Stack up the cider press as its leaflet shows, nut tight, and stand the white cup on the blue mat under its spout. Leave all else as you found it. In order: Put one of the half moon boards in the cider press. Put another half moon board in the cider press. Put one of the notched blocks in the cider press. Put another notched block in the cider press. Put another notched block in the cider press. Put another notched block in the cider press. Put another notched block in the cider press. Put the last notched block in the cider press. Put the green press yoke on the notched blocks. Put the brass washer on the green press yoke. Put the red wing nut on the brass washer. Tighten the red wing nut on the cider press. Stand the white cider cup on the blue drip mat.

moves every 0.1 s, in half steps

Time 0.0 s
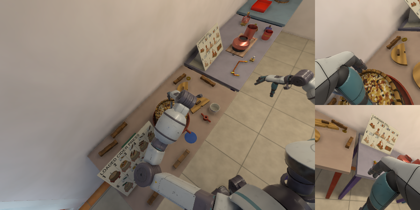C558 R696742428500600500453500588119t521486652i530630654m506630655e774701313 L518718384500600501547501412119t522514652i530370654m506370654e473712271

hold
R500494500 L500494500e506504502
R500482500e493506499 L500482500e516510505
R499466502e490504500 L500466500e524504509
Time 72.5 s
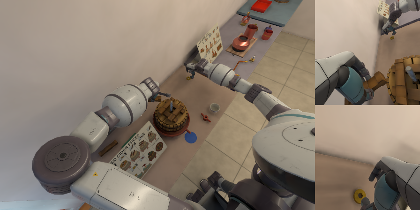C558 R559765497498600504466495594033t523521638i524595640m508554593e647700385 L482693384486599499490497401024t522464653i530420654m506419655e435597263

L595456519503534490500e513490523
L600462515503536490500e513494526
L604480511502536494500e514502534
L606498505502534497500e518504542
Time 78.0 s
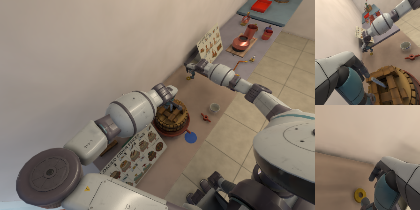C558 R559766496499600504466496594033t523521638i523595640m508554593e647700385 L502687366488599505460500408048t522477653i529408655m505408655e433595256

L396516464497478498500e472518422
L398518468497478498500e478516429
L401532465497476498500e478524431
L402536466498476496500e479532433
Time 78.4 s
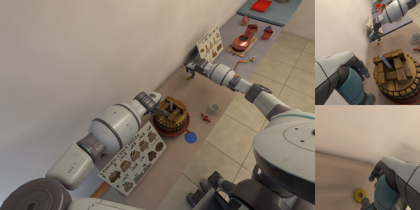C558 R559765497498600504466495594033t523521638i523595640m508554593e647700385 L483691360490599502474499404048t522477653i529408655m505408655e427600239

L402538466498476496500e481532437
L402542466500474497500e484532436
L404542467501474496500e487536439
L408548465501474496500e489536443
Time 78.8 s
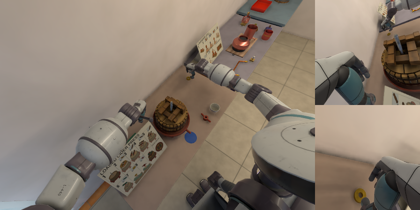C558 R559765497499600504466496594033t523521638i523595640m508554593e647700386 L460701352494600500494499400048t522477653i529408655m505408655e423608226

L408548465501472496500e491538444
L409554464502472494500e492540445
L409558464502472494500e494540449
L409552466504474495500e497534452
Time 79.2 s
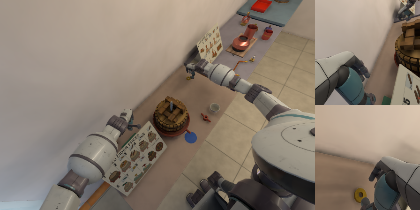C558 R559765497498600504466495594033t523521638i523595640m508554593e647701386 L441711345499600501515501401048t522477653i529407655m505408655e422616214

L413552464504474495500e497552452
L414562460502474494500e497566449
L413562459503474492500e500556452
L413554462505476494500e503534464
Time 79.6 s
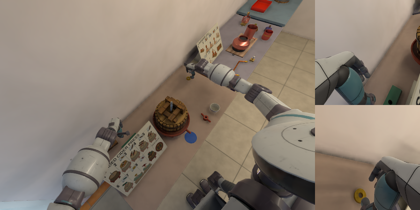C558 R559765497498600504466495594033t523521638i523595640m508554593e647700386 L422723337504600503533502406048t522477653i529407655m505408655e421627204

L415558459503476492500
L417562460503478492500
L415560459503478492500
L417562457503478492500e502522484
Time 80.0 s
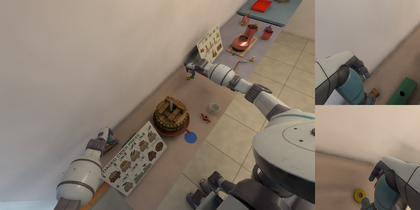C558 R559765497499600504466495594033t523521638i523595640m508554593e647700386 L404737328510599506548501412048t522477653i529407655m505408655e422633199

L417562457503478492500e502520491
L418560458505480494500e501522496
L420560457505480494500e500524500
L425560459504482495500
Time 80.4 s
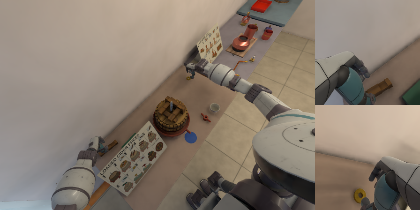C558 R559765497499600504466496594033t523521638i523595640m508554593e647700386 L387750319515598511561500421048t522477653i529407655m505408655e422637198

L433552465502486497500e501534498
L446542472502490497500e502536497
L459532478501492498500
L473518486
